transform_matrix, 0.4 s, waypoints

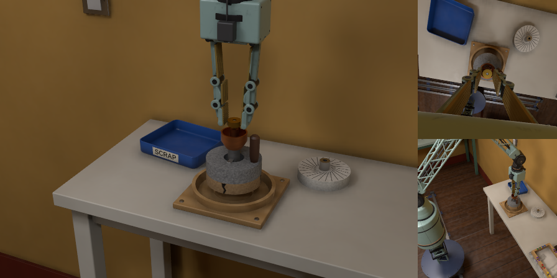R 799 -123 198, 0 0 -100, 5 -100 0, 36. Camera -193 -515 661, 82 37 -44, 41 -91 -1
matrix: 0.999 0.051 -0.003 0.799 0.051 -0.999 -0.002 -0.123 -0.003 0.001 -1.000 0.198; gripper: 0.036

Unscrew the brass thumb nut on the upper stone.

matrix: 0.998 0.059 -0.004 0.800 0.059 -0.998 -0.002 -0.123 -0.004 0.002 -1.000 0.198; gripper: 0.000
